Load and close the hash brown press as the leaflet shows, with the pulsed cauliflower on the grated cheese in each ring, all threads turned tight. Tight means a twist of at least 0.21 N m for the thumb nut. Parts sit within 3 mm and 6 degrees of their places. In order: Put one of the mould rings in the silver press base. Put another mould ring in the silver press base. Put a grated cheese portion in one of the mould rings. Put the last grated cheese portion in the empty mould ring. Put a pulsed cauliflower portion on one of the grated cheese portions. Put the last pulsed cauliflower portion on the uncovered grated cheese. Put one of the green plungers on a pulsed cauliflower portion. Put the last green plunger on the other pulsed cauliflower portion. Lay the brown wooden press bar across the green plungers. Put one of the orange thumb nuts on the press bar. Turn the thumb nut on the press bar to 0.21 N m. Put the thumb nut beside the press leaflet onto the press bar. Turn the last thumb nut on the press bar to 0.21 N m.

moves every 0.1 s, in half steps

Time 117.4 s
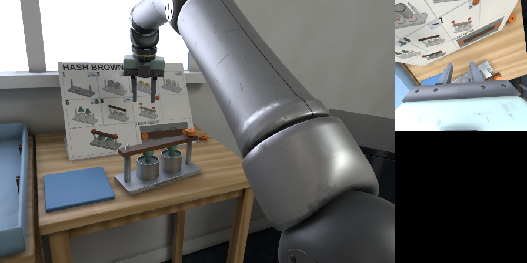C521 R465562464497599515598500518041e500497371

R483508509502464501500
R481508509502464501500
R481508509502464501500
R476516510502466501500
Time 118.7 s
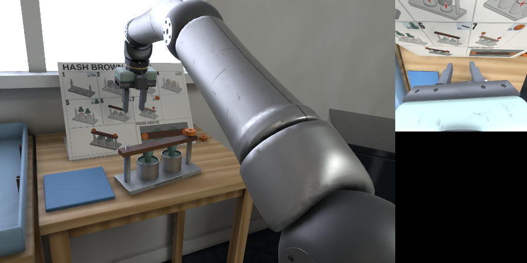C521 R457571467490598514583500555041e499507376

B500482500
B500469500
B500458500
B500450500
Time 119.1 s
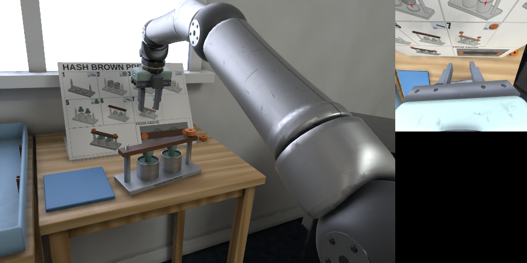C521 R470571474491598514583500555041e510507382

B500443500
B500438501
B500437501
B500438500
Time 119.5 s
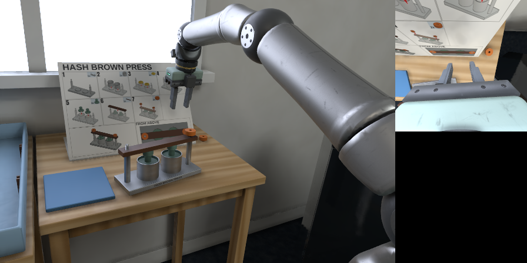C521 R494571486490598514583500555041e534507394

B500441500
B500447500
B500456500
B500466500
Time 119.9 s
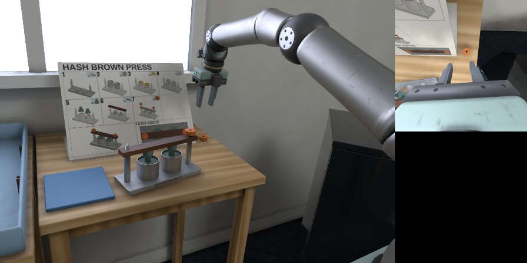C521 R514571496490598514583500555041e555507405

B500477500
B500489500
hold
hold
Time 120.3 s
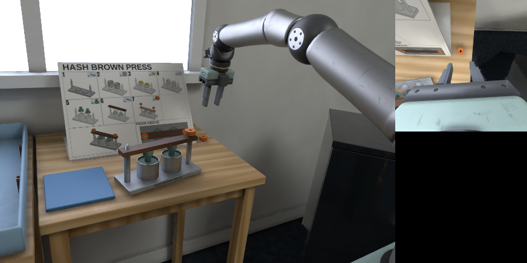C521 R517571498490598514583500555041e560507408

hold
hold
R499518504500496500500
R496536507500492500500
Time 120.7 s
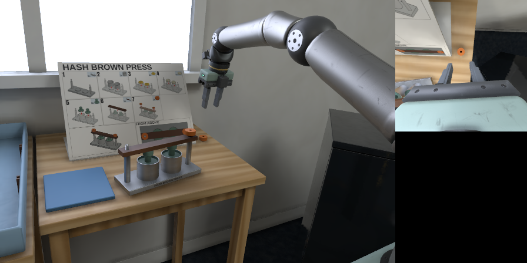C521 R517574499490599514582500557041e560508408

R495546509500482500500
R493544508500472500500
R493546508500468500500
R493548508500466500500
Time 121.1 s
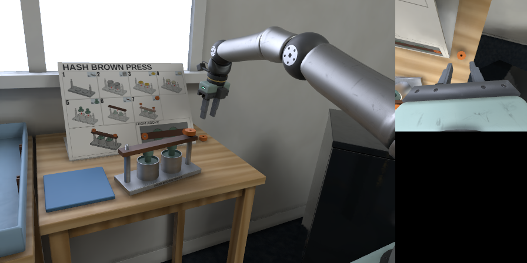C521 R516584501488599511568500573041e560516411

R496546507500468500500
R496544507500474500500
R496540507500484500500
R496534505
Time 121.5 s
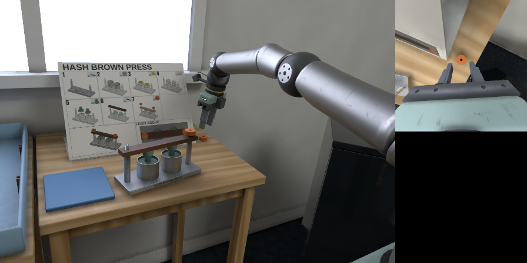C521 R515593502486599509555500583041e560526414

R499520504502498501500
hold
hold
hold
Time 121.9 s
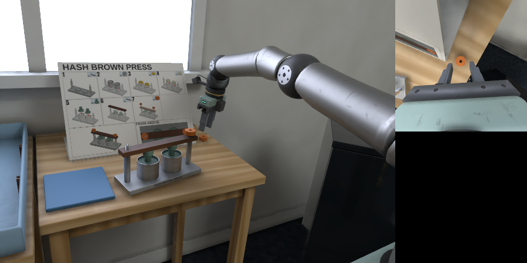C521 R515595502486598510555500584041e560527415

R496522501
R493544502
R495552503498502499500
R499540502
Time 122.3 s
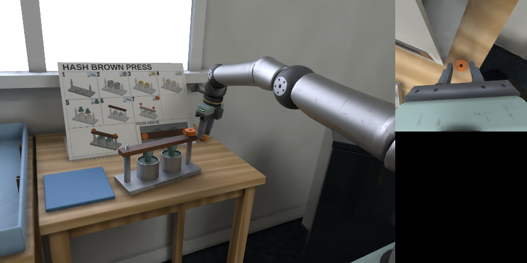C521 R514603503486599509556500583041e559533415

R500524500
hold
hold
R500500500500500500460
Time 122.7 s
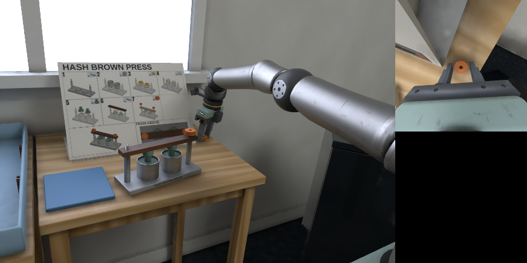C521 R514605503486599509556500583041e559535415

hold
hold
hold
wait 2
R500476500
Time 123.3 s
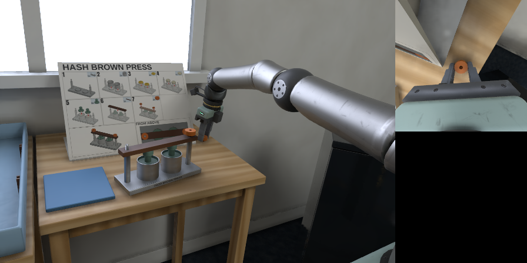C521 R514605503486599509556500583031e559535415

R500448500
R499420496
R495406490500496500500
R481404472500486500500
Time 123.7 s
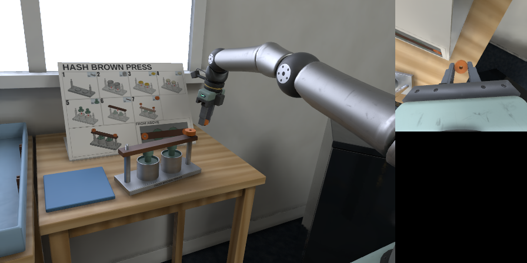C521 R513587501485599509553500585031e559526414

R470416452500476500500
R465434442500470500500
R465452442500466500500
R463464441498462499500
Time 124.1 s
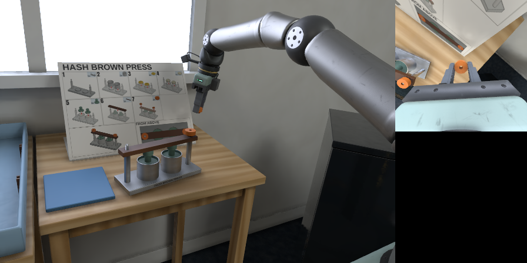C521 R506573489484599506532500595031e559508407

R464466439498462501500
R462472437499464502500
R462476437500464500500
R461478434500462500500
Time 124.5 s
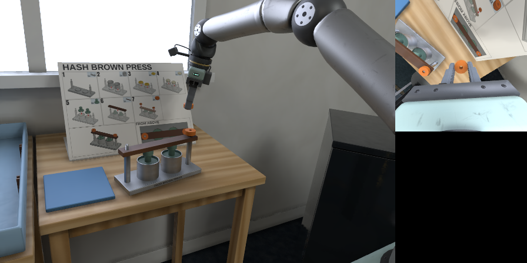C521 R497567475483598501504500600031e559497401

R461480434500464500500
R463482435500464500500
R459486434500462500500
R461488434500464500500
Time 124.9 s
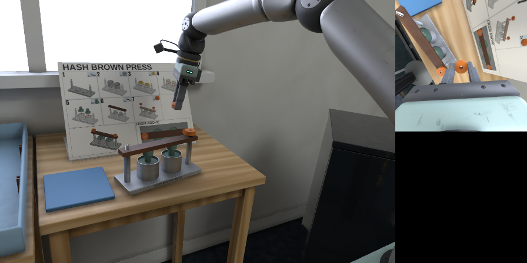C521 R489564460483598496475500597031e558491396

R461488434498464499500
R461490434498464499500
R460494432500464500500
R461494432500464500500
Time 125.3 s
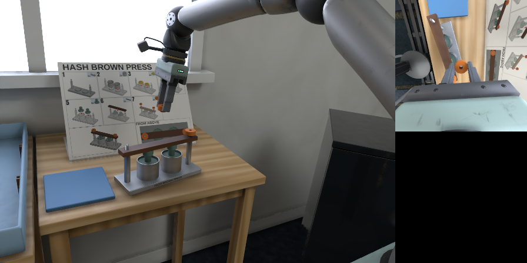C521 R480562445485598491450500586031e555487391

R461494434500462500500
R461498434500462500500
R461500432500464500500
R458502431500464500500
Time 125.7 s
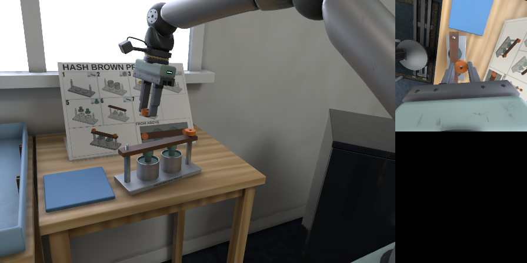C521 R472561430488599488427500568031e552485387

R458506429500466500500
R455516424498472501500
R456524429499478502500
R470532452500488500500
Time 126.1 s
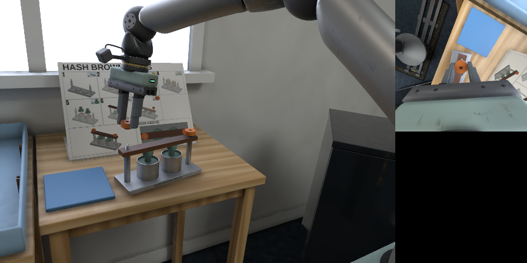C521 R462565414490598485415500552031e547486384

R486532475
R495520494
hold
hold
hold
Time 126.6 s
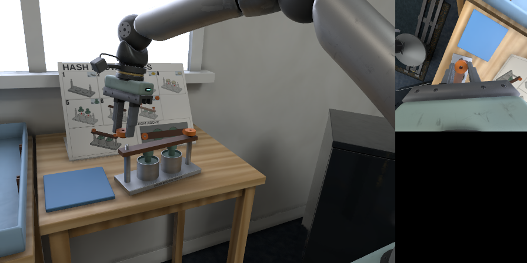C521 R461569413491598485415500552031e545487383

hold
R501502502
R505504506
R506506508
R504506507
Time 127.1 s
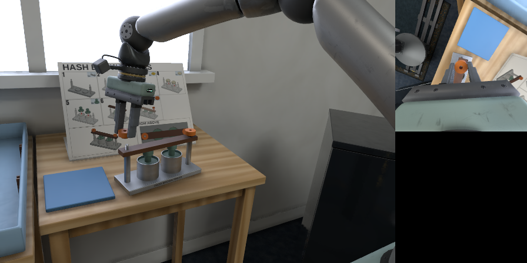C521 R462570414491598485415500552031e545487384

R504506507
R502508507
R503510505
R503510505
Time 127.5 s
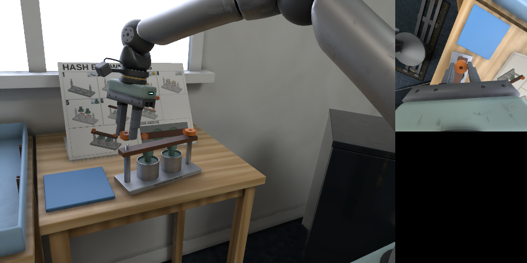C521 R463572415491598485415500552031e545488385

R503510503
R501512502
R500512500
R500512500
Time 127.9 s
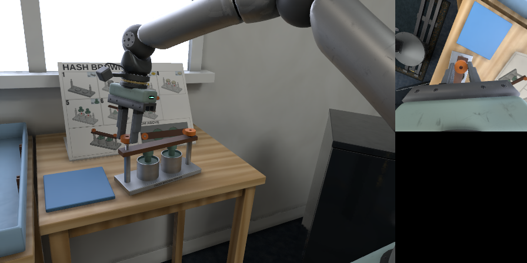C521 R463574415491598485415500552031e545489385

R500510500
R500510500
R500510500
R500510500
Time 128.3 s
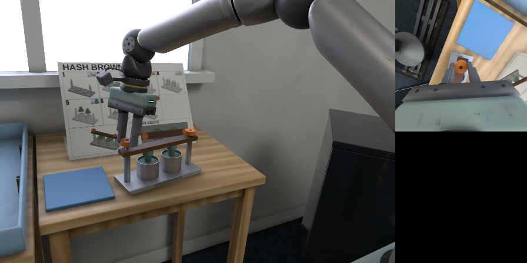C521 R463577416491598485415500552031e545490386

R500508500
hold
hold
R500500500500500500514
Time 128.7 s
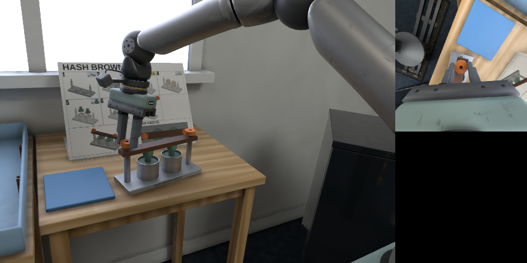C521 R463577415491598485415500552031e545490386

hold
hold
R500500500
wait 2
R500500500505496497500
R500500500510492493500
